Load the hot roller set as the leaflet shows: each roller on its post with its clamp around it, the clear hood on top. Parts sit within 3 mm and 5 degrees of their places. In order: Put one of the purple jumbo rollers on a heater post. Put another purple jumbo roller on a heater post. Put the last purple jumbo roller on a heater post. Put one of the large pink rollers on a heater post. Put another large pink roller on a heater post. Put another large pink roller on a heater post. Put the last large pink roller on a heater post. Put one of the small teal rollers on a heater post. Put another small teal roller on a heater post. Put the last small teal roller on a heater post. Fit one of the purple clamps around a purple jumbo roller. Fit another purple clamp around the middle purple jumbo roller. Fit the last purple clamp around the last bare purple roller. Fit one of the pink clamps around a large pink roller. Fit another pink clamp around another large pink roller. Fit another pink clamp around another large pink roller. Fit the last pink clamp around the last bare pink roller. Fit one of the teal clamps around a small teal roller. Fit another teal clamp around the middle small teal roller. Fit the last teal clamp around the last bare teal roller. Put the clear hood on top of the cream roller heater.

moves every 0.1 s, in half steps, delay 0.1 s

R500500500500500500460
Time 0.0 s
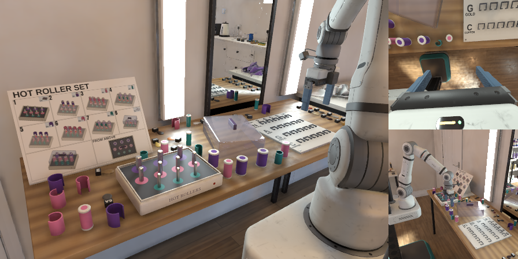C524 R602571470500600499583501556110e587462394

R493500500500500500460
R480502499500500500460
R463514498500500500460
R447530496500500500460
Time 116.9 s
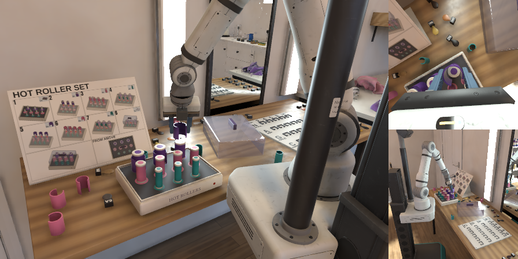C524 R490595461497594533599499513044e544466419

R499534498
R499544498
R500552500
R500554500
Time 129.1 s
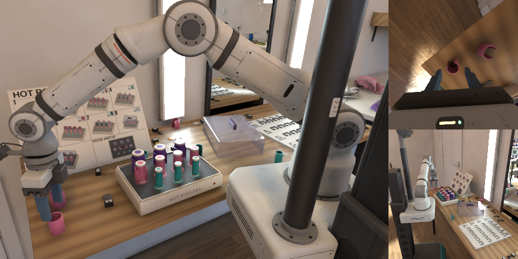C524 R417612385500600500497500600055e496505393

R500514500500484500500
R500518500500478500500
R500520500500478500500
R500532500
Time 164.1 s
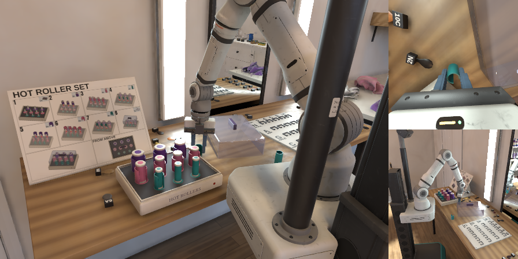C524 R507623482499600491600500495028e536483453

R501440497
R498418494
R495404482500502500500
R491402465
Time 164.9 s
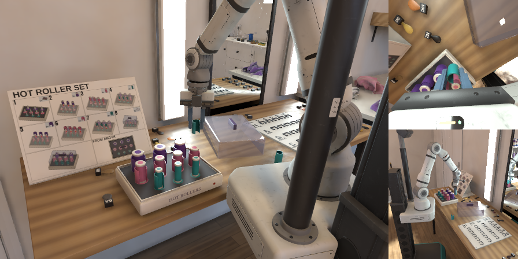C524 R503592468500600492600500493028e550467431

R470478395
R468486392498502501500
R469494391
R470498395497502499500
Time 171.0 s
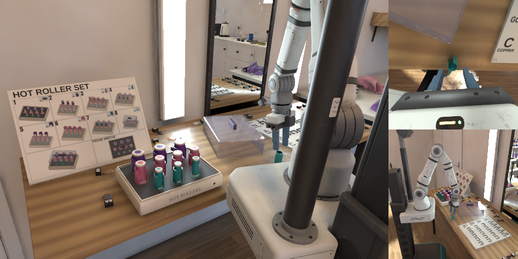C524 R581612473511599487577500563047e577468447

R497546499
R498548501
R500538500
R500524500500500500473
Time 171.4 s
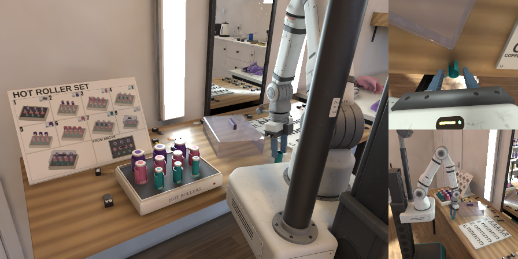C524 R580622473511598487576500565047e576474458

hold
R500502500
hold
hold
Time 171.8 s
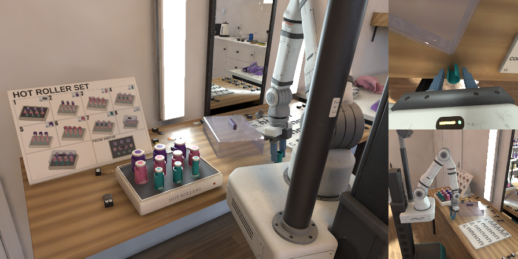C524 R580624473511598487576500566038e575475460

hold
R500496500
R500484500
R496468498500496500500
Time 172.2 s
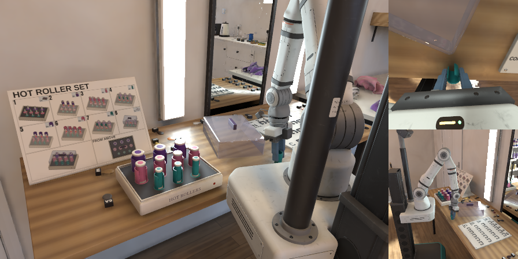C524 R580624473511598487576500566028e575475459

R474456493500480500500
R445450488500462500500
R421454485500444500500
R410460480500434500500
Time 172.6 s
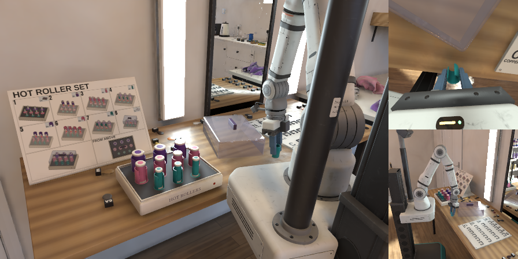C524 R575615472513598489565500576028e572469449

R412466479500428500500
R415470479498426501500
R421472478498426501500
R424474475498428501500
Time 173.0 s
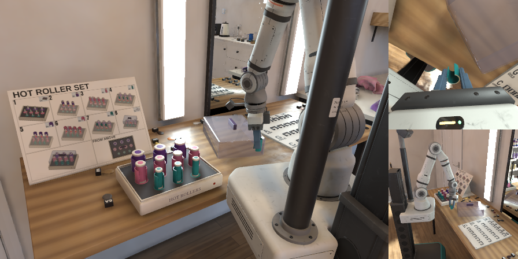C524 R556607468518598497520500598028e564465436

R427474472500428500500
R428474470500426500500
R430474467498426501500
R434472464498428501500
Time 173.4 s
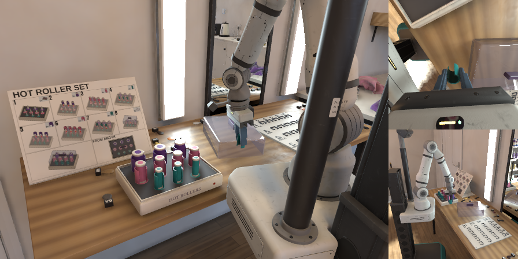C524 R541602463517598506467500594028e560462426

R434472462498428501500
R434474457498426501500
R432474451500426500500
R432472447500426500500
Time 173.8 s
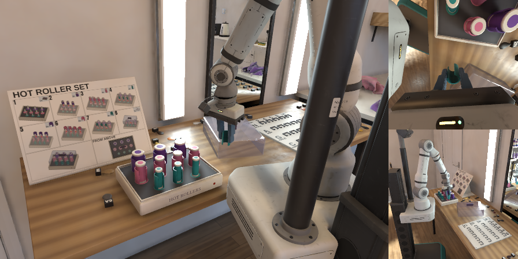C524 R527596455512598513423500564028e561460417

R432470439497428499500
R431472438497430499500
R436484439498440501500
R443496446498452501500
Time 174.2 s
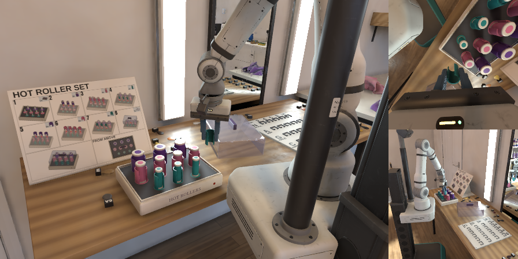C524 R512590442504598517401501516028e563459410

R462510463498466501500
R478518481498478501500
R490514492498490501500
hold
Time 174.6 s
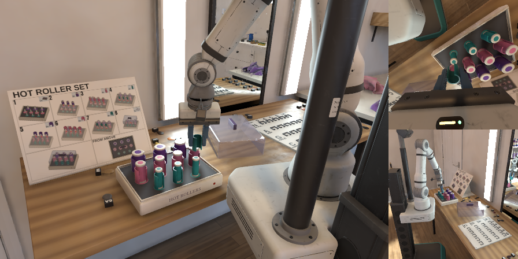C524 R504592434499599517401501488028e559460409

hold
hold
R500514500500498500500
R500528500
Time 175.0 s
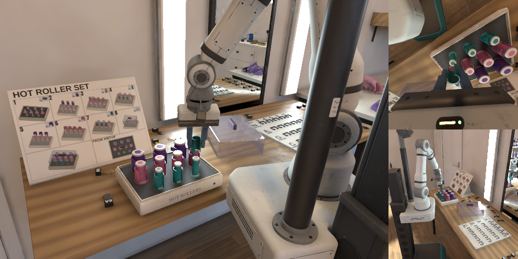C524 R503593434498599517401501487028e558460409

R500532500
R500530500
R503540501
R502550499
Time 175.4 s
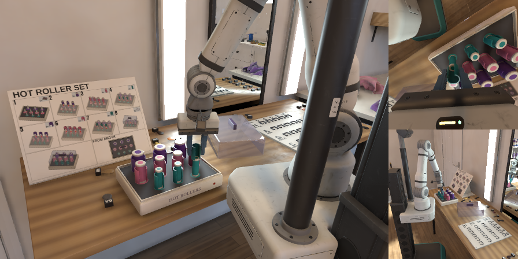C524 R504600434499599517401501487028e550463411

R500554500
R500552500
R500542500
R500528500
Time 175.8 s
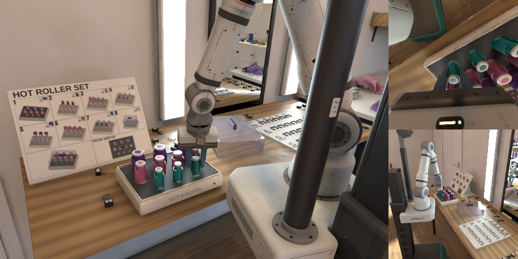C524 R503611434499599517401501487028e539467414

R500514500
hold
hold
R500500500499500498512
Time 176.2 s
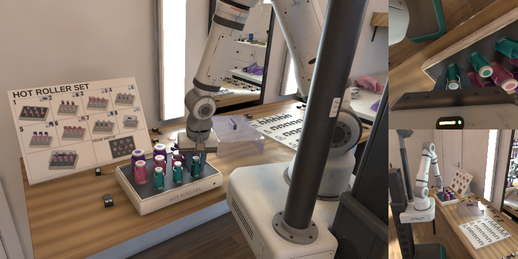C524 R504613434498599517401501487028e537468415

hold
hold
hold
R500498500
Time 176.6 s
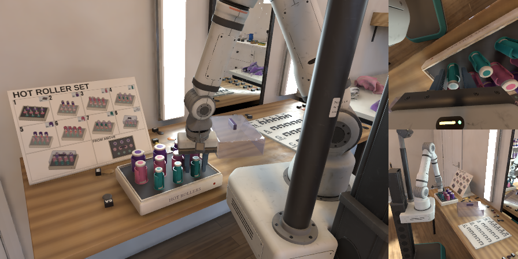C524 R504613434499599516401501487040e537468415

R500484500
R501466502501502502492
R503440505500512500500
R509424513500526500500
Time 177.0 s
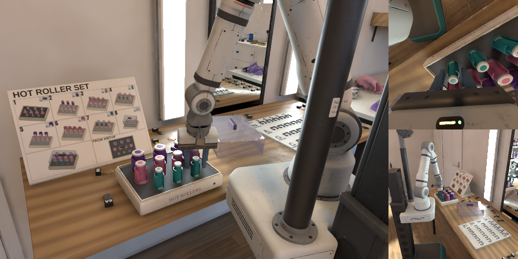C524 R504608434499599517401501488039e541466414

R519428536497546499500
R530442557497564499500
R536462570496572501500
R537476571497572502500
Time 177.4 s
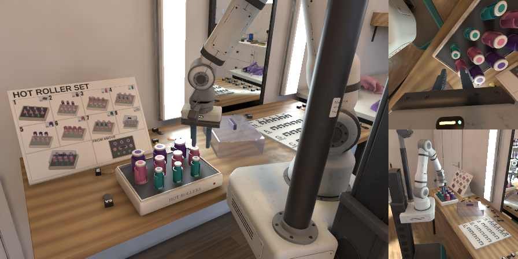C524 R508594443504599514403501525032e555461413

R538488569498572501500
R534494566498572501500
R532500563498574501500
R530502561499574503500
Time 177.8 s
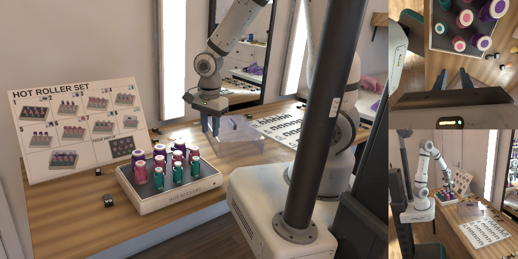C524 R516591457509599508430501571032e559461417

R529502560499572503500
R529500560499572503500
R529502560499572503500
R529502560501572504500
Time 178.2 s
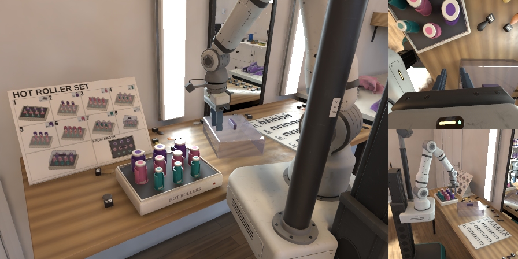C524 R522592470509600502477500597032e559462424

R528502558501572504500
R528502561501572504500
R529502562502570503500
R529502562502572503500
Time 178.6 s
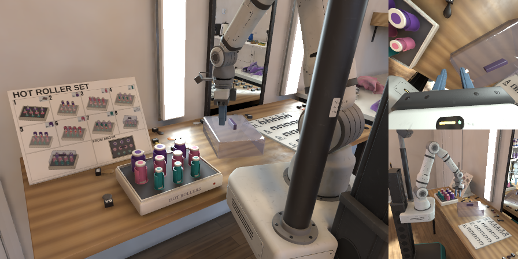C524 R528592482506600498530501595032e560464432

R530502564502572503500
R532504567502572503500
R534508574504572502500
R535510575504570502500
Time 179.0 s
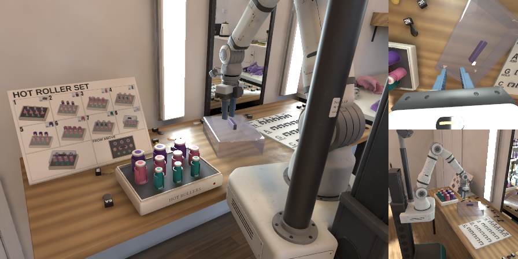C524 R536593498502600497579500561032e562467442

R534516571504562502500
R532520563504554502500
R522524545503540501500
R512522526503524501500
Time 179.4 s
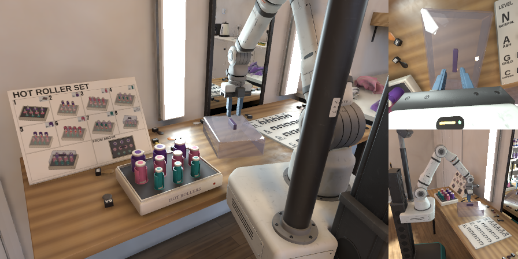C524 R542598511500600499597501526032e564472451

R503514512502512499500
R501504502502504499500
R499500498
hold
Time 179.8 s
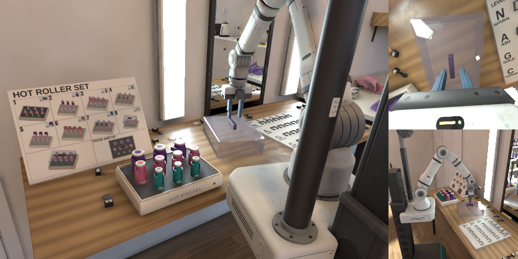C524 R543599513500600500598500520032e563473453

hold
hold
R496508501
R492518503500502500500
R494534502
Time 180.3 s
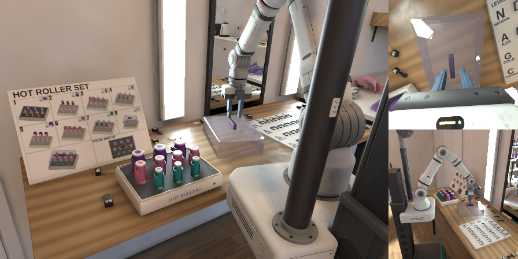C524 R542601513500600500598500520032e562474454

R498542501
R502536499
R500522500
R500510500
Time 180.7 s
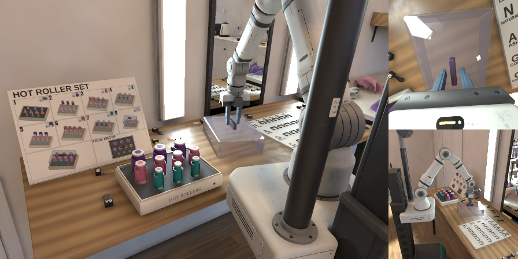C524 R541608513500600500598500520032e561476458

hold
hold
R500500500500500500468
hold
hold
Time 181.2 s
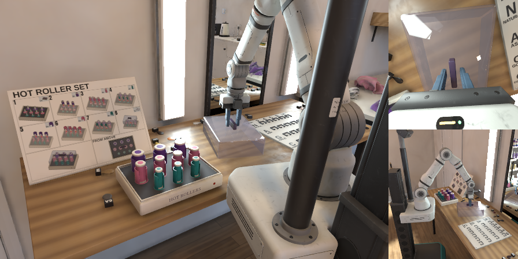C524 R541609513500600500598500520032e561477459

hold
hold
hold
R502496499
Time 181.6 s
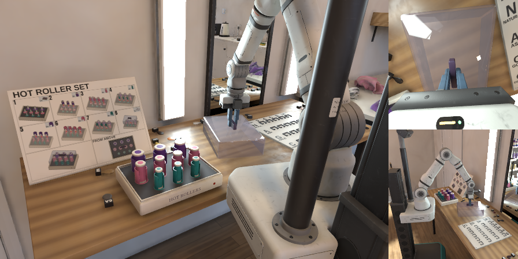C524 R541609513500600500598500520014e561477459

R502482499
R499464498
R497436499500508500500
R497414495500516500500
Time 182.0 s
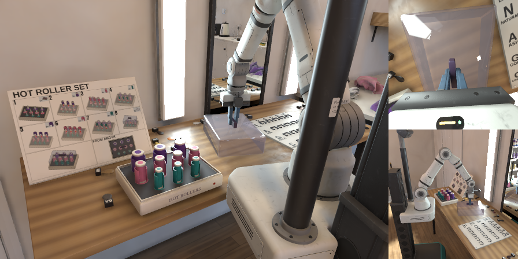C524 R541606513500600500598500520014e561475457

R488400482500522500500
R474402464500528500500
R457416445500532500500
R444434429501534502500
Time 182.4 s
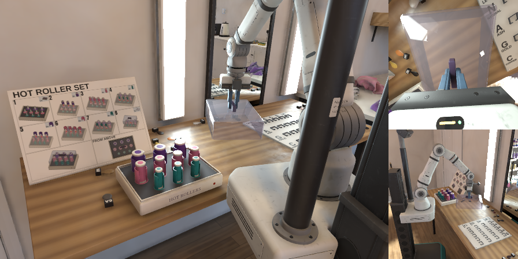C524 R539586509500600500600500504014e565467443

R438454419501534502500
R435468416498536501500
R434482417498536501500
R434490417498536501500
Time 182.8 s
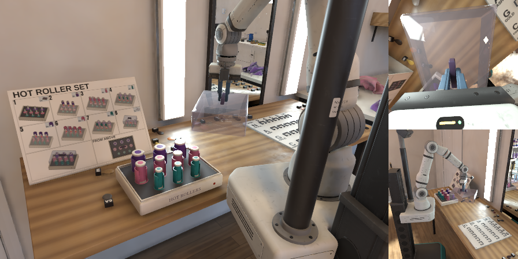C524 R524575491500600500597500474014e565462426

R434492417498536501500
R435492416498536501500
R434494414500536500500
R432494413500538500500
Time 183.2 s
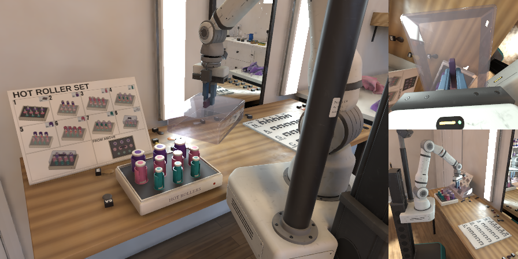C524 R510574474501600500586500449014e563460419

R429494410498536501500
R429494410498534501500
R429498410498532501500
R430502412498530501500
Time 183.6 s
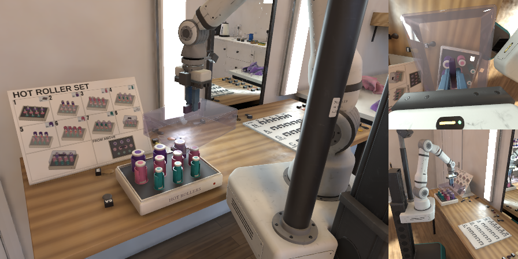C524 R498573457501600501572499430014e561460415

R440508422498524501500
R451514436498518501500
R465520458498514501500
R477522476501508502500
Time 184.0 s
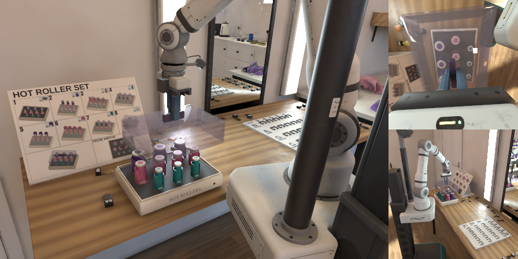C524 R485574441501600500557499418014e555461413

R491514489
R498504497500500500500
R500498500
hold
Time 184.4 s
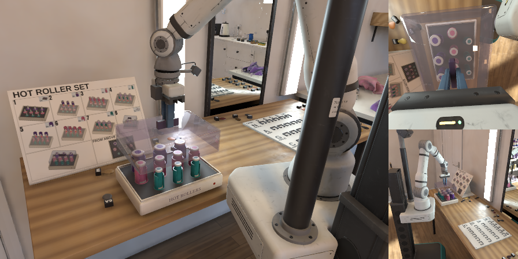C524 R482577438501600500554500416014e552462413

R500500500
R503514501498502501500
R503532501
R501546502497500499500
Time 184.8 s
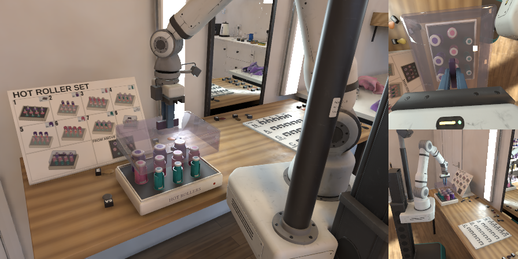C524 R482579438501600500554500416014e551463413

R500552500494500499500
R498550501493500500500
R499544503494500502500
R501534502
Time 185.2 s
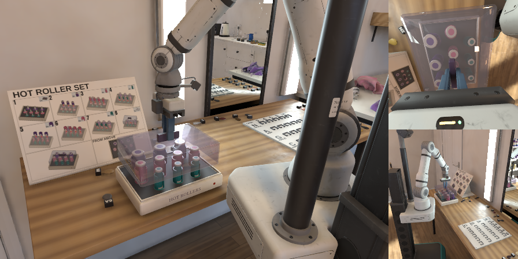C524 R482589438501600496554496416014e544465416

R503526501
R502514503
R503506508
R501504504502500499500
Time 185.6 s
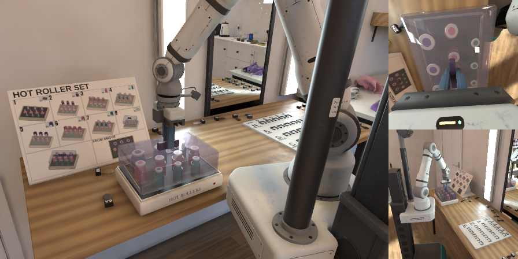C524 R483596439500600495554496416014e540468419

R501508497506500498500
R499512496509500499500
R499510496507500500500
R501506497
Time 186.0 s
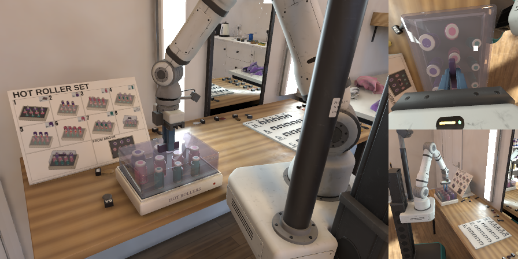C524 R483597438501600499554498416014e539468418

R499502498
hold
hold
R500504500500500500512
hold
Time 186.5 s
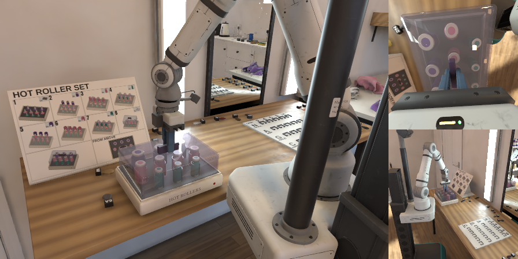C524 R483598438501600500554499416014e538468418

hold
hold
hold
hold
R500492500
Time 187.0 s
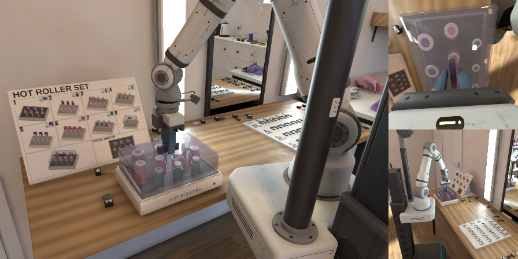C524 R483598438501600500554499416026e538468418

R500482500
R500464500
R500448500
R500432500
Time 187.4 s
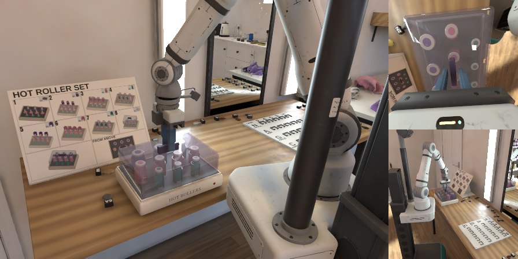C524 R483595438501600500554499416026e541467417

R502424499
R502426499
R500434500
R500450500
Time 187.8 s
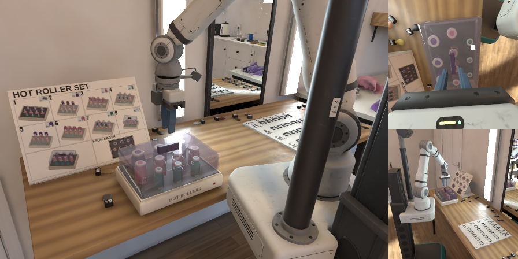C524 R483579438501600500554500416026e551463413

R500464500
R500478500
hold
hold
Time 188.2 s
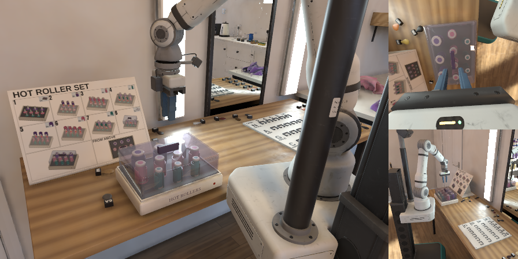C524 R483571438501600500554499416026e555461412

hold
hold
hold
hold
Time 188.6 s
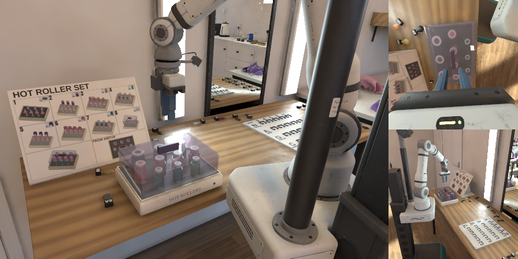C524 R483571438501600500554499416026e555461412

hold
hold
hold
hold
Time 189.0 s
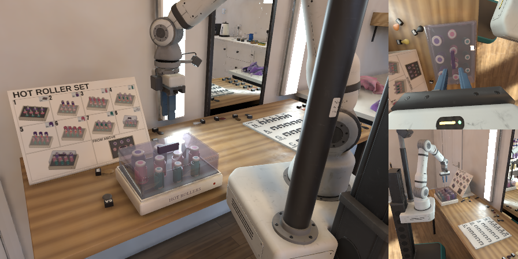C524 R483571438501600500554499416026e555461412

done
